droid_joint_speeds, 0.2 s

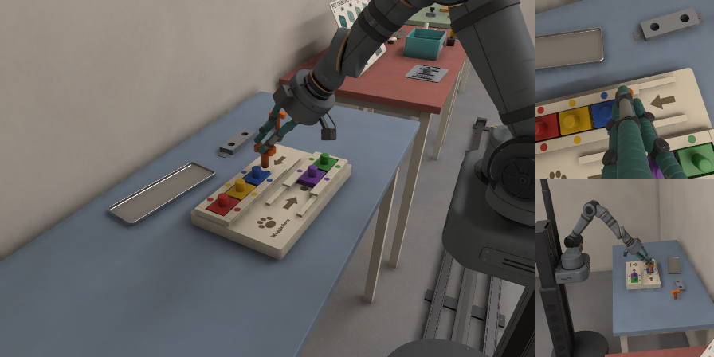R joints -89 111 30 110 66 15 -118, 571 19 109, 61 -2 -79, 36 -88 30, 17. Torso joints 686. Base. Camera 161 763 555, 40 -74 -54, -88 -47 0

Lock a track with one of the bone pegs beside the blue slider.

[-0.09, 0.09, 0.07, -0.04, 0.07, 0.00, -0.05, 0.91, 0.000, 0.000, 0.000, 0.00]
